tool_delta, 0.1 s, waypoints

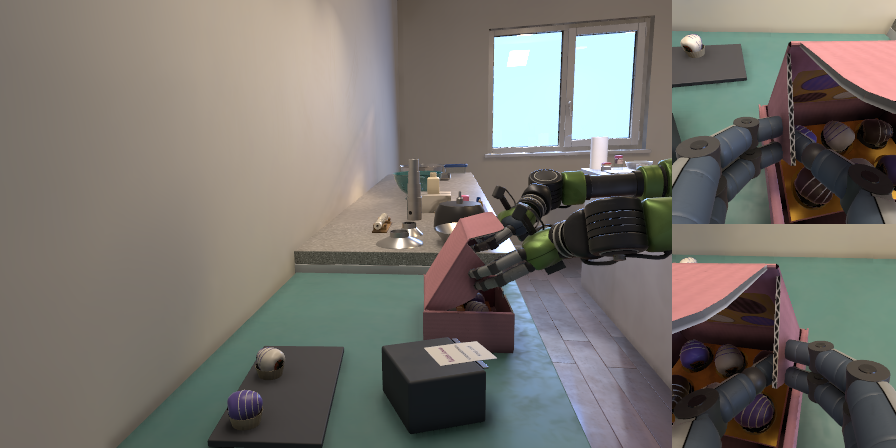R 278 259 1047, -87 49 -5, -6 0 100, 0, tips 0 -8 145, 12 7 145, -12 6 145. L 240 258 837, -80 49 35, 40 0 91, 0, tips 0 8 145, 12 -8 144, -12 -6 146. Base. Camera 394, -1 18 98, 100 4 0

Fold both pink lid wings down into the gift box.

R496498501500499500501t500518490i500481492m500491496 L497501501499499501500t500481489i500519492m500513493 B500500500
